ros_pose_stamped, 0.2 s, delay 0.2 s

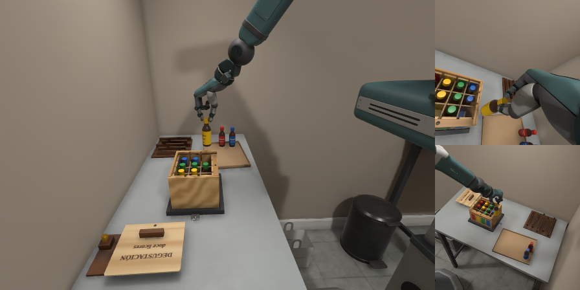R 364 539 1043, 1 0 -100, 51 86 1, 6, tips 15 32 124, 16 61 126, 7 44 68. Base. Camera -320 537 1254, 91 -5 -42, -6 -100 -1
pose: {position: {x: 0.3642, y: 0.5392, z: 1.0425}, orientation: {x: 0.264, y: 0.965, z: 0.002, w: 0.002}}
gripper: {position: 0.0063}
thumb: {thumb_x: 0.0152, thumb_y: 0.0315, thumb_z: 0.1244}
index: {index_x: 0.0155, index_y: 0.0615, index_z: 0.1256}
middle: {middle_x: 0.0068, middle_y: 0.0442, middle_z: 0.0684}
base: {forward: 0.0000, left: 0.0000, turn_left: 0.000}

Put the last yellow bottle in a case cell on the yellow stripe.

pose: {position: {x: 0.2653, y: 0.5448, z: 1.0432}, orientation: {x: 0.190, y: 0.982, z: 0.002, w: 0.001}}
gripper: {position: 0.0000}
thumb: {thumb_x: 0.0153, thumb_y: 0.0362, thumb_z: 0.1232}
index: {index_x: 0.0164, index_y: 0.0563, index_z: 0.1242}
middle: {middle_x: 0.0067, middle_y: 0.0441, middle_z: 0.0682}
